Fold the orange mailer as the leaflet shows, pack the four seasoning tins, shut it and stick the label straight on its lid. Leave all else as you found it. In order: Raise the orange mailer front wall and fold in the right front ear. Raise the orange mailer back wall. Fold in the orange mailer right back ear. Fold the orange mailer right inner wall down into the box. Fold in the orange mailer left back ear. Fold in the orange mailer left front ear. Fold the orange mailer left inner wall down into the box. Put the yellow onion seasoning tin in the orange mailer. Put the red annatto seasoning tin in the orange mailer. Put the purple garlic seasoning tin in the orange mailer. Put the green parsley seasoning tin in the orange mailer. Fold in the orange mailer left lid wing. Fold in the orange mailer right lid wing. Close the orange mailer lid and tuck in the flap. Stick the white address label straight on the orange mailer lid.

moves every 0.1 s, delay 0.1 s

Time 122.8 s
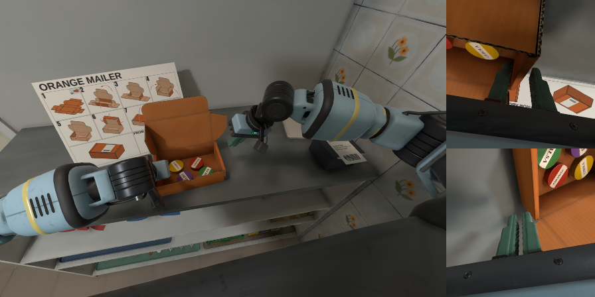C548 R506602345453587516414459470007e602559305 L444614328482577561404499473027e383574263 E488548

R516490516477493514500 L499512505
R512491518478493513500
R501494521484493510500
R491499525490494507500
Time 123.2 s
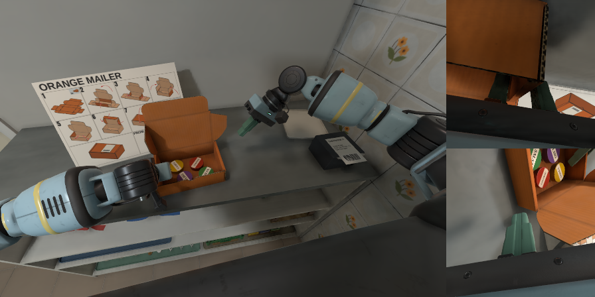C548 R512598353436575484428434479000e601561305 L444618330482577562404499473027e384576262 E488548

R487501527492494506500
R488502525493495505500
R489502522495497503500
R490502518497498502500 L500500500500500500473
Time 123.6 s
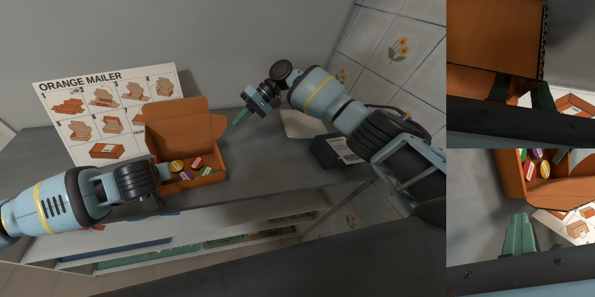C548 R507598364432566469436426482000e583562312 L444618330483577561404500473027e384576262 E488548

R494501511498498501500
hold
hold
hold
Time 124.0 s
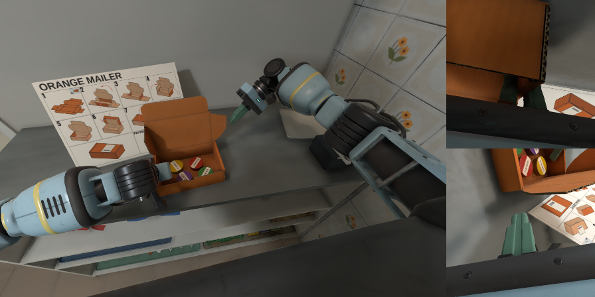C548 R505598368432564466437424482000e570560314 L444618330483577562404500473009e384576262 E488548

hold
hold
R493501496499499500500
R486500491498498500500
R482500488497497500500
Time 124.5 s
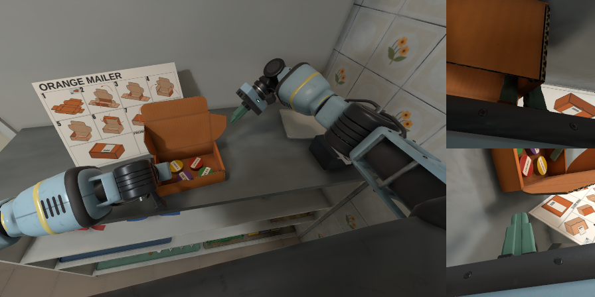C548 R504599367432564465437424482000e570560314 L444618330483577562404500473009e384576262 E488548

R484500487497497500500
R491500483e513504498
R500499478499500500500
R506501479500502501500
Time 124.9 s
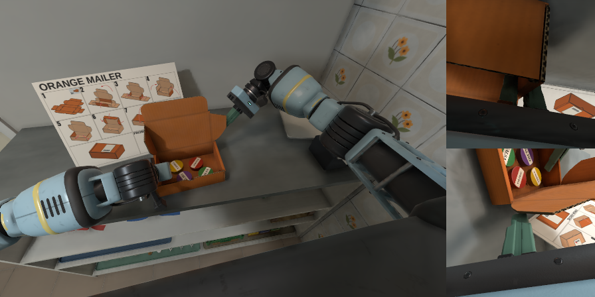C548 R498599361433563460438424482000e570562314 L444618330483577562404500473009e384576262 E488548

R505503483502503501500
R503504484504505501500
R501505482505506502500 L499500500
R498506480506508502500
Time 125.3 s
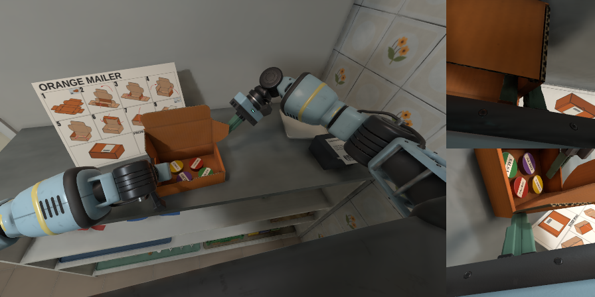C548 R499599353431564466438424483000e584566310 L444618330484577562403500475009e383576262 E488548

R494506480507509502500
R488504482507508502500
R484502485506507502500
R481500490505507502500e505498498
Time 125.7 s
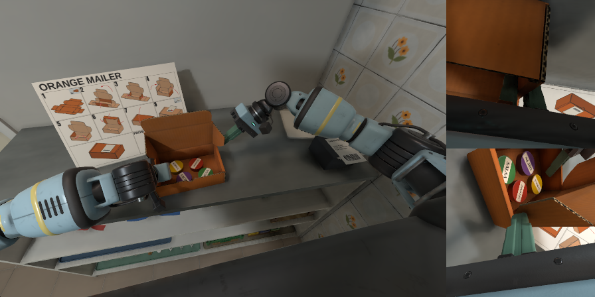C548 R497601345425564482438423483000e596569305 L444618330484577562403500475009e383576262 E488548

R479498495505506501500 L499500501500498500500
R479495500504505501500
R478495503504504501500
R480494509506506502500
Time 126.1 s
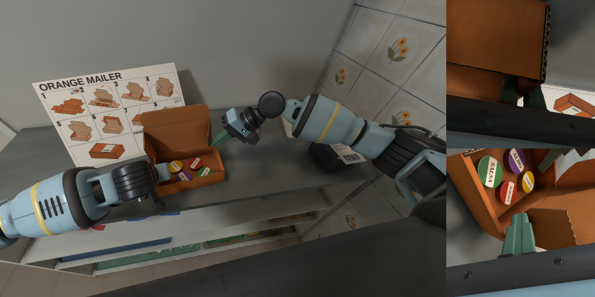C548 R488600343423564495438424484000e596568305 L443618330483577562404500474009e383576262 E488548

R480494513507508503500
R482496516506507502500
R485498516504505501500
R491499511
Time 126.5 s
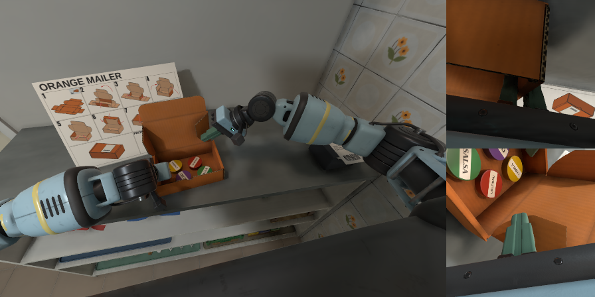C548 R480598348422562508438423483000e592568307 L443618330482577561404500472009e384576262 E488548

R499499502
R517500488498497500500
R533502478496495499500
R542503488496495499500
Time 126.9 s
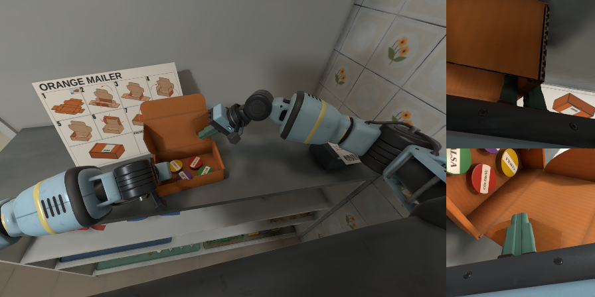C548 R481598348422561508438423483000e593568307 L443618330482577561404500472009e384576262 E488548

R541501502498494499510e524496489
R527489505505489497508
R513476500513484494503
R506469497517482494500
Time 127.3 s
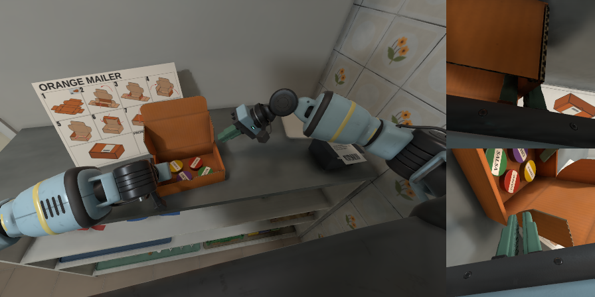C548 R497597346423564500438425476006e603566302 L443618330483577562404500473009e383576262 E488548

R505470497517481494506
R505471498517481494500
R504471499517481494505
R500473500516480494500
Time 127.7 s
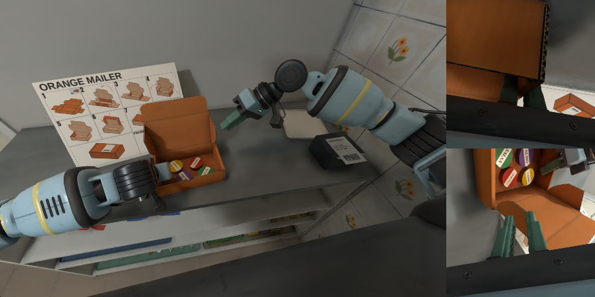C548 R499583345429571496444441441016e602559305 L443618330483577562404500473009e384576262 E488548

R494476501515480494505e484480511
R487479502515480494500
R483481502514479493505
R479483504513478493500
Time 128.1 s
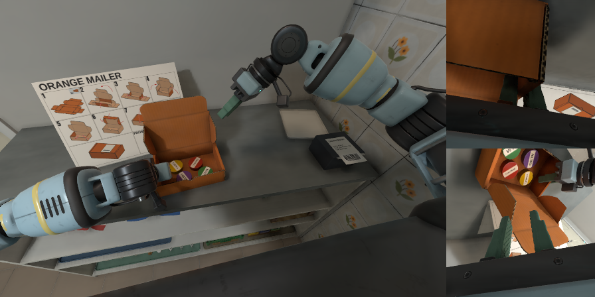C548 R497572345438578494462463415026e595551309 L443618330483577562404500473009e384576262 E488548

R476485505512478493505
R475486505512479493500
R475485505513479493505
R476485505513478493500
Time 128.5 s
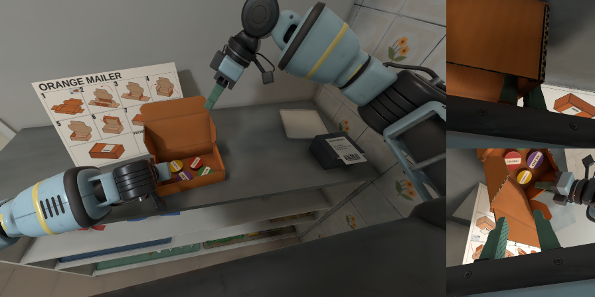C548 R487565347449586490491483402036e578543315 L443618330483577562404500473009e384576262 E488548

R476487505512479493500
R477494504510483494500
R480501502508488496500
R489503501504494498500
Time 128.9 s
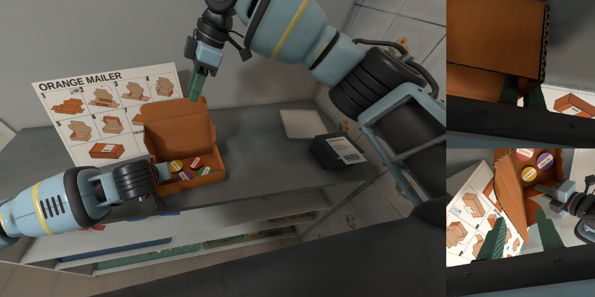C548 R475560349462592492523501403041e558535316 L444618330483577562404500473009e384576262 E488548

R496502501501498500503
hold
R500500500
hold
